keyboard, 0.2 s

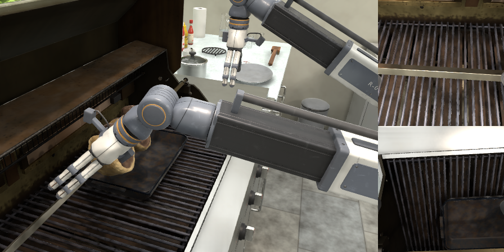R 158 358 1027, 0 100 0, -32 0 -95, 126, tips 0 -75 146, 12 74 147, -12 74 147. L -214 427 583, -69 70 16, 29 7 95, 126, tips 0 75 145, 12 -74 147, -12 -74 147. Camera 737, 2 47 88, 100 -4 0

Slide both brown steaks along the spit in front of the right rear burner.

L> a2 f5 w19
